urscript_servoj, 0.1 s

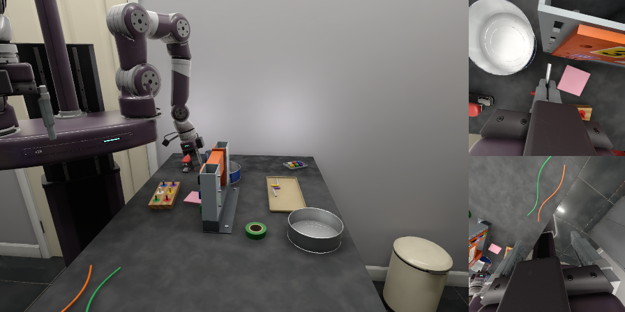R joints -16 -3 13 120 0 50 16, 331 -111 369, 0 0 -100, 0 -100 0, 94. L joints 109 -3 83 107 -39 -20 -20, 47 381 94, 16 20 -97, 76 -65 -1, 7. Torso joints 808. Base. Camera 927 -55 501, -77 53 -35, 57 82 -1
servoj([-0.2765, -0.0538, 0.2243, 2.0981, 0.0000, 0.8738, 0.2765]) # right
rq_move(0) # right
servoj([1.8984, -0.0463, 1.4465, 1.8736, -0.6891, -0.3539, -0.3573]) # left
rq_move(235) # left
set_torso([0.808])
set_base([0.000, 0.000, 0.0000])

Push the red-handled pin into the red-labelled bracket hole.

servoj([-0.2764, -0.0525, 0.2261, 2.0992, 0.0001, 0.8698, 0.2763]) # right
servoj([1.8042, -0.0061, 1.4451, 1.8751, -0.5663, -0.3947, -0.3903]) # left
rq_move(254) # left
set_torso([0.809])
set_base([0.000, 0.000, 0.0001])
